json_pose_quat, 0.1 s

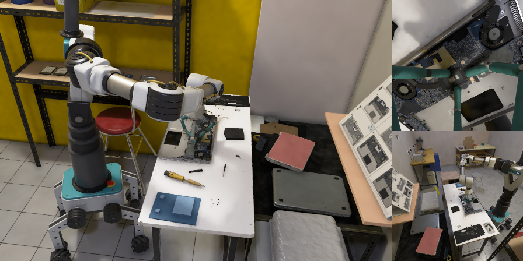R 483 -215 735, 1 1 -100, -99 -12 -1, 33, tips 0 -23 167, 20 11 167, -20 11 168. Camera 183 -1361 1668, 21 78 -59, 97 -23 4
{"arm": {"position": [0.483, -0.215, 0.735], "rotation": [0.005, -0.748, 0.664, -0.002], "gripper": 0.033, "thumb": [0.000, -0.023, 0.167], "index": [0.020, 0.011, 0.167], "middle": [-0.020, 0.011, 0.168]}}

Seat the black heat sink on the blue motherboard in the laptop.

{"arm": {"position": [0.483, -0.215, 0.736], "gripper": 0.029, "thumb": [0.000, -0.021, 0.166], "index": [0.017, 0.010, 0.166], "middle": [-0.018, 0.010, 0.167]}}
